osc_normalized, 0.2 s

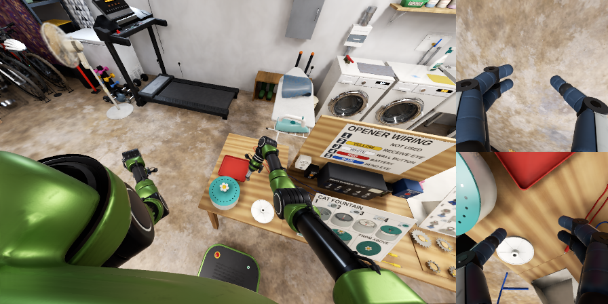R 583 18 149, -2 -2 -100, 88 -48 -1, 73, tips 0 -46 146, 12 45 147, -12 45 147. L 370 642 105, 19 23 -95, -76 -58 -29, 53, tips 0 35 146, 12 -35 147, -12 -35 147. Base. Camera 106 26 979, 57 19 -80, 31 -95 0

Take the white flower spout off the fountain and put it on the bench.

[-0.047, 0.097, 0.016, -0.031, 0.003, -0.163, 0.01, 0.000, 0.009, 0.000, 0.000, -0.018, -0.002, 0.000, -0.018, -0.002, 0.043, -0.096, -0.037, 0.014, -0.061, 0.216, 0.28, 0.000, -0.036, -0.001, 0.000, 0.034, -0.001, 0.000, 0.034, -0.001, 0.000, 0.000, 0.000]
